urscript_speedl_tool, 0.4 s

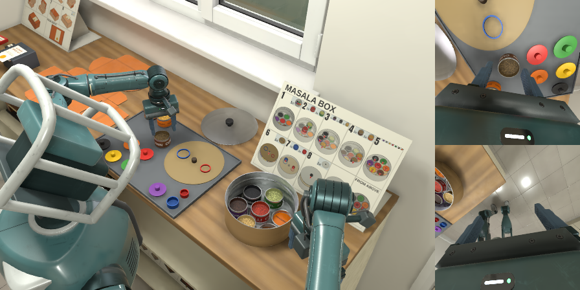R 183 745 439, 0 100 0, 43 0 -90, 110. L -185 948 1082, 0 100 -1, -95 0 -31, 61. Base. Camera 1035, 0 69 73, 100 0 0

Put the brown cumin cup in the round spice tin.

speedl(in_tool([0.000, 0.000, 0.000, 0.00, 0.00, 0.00]), a=5) # right
rq_move(0) # right
speedl(in_tool([-0.022, 0.015, 0.014, 0.00, 0.00, 0.00]), a=5) # left
rq_move(114) # left
set_base([0.000, 0.000, 0.000])
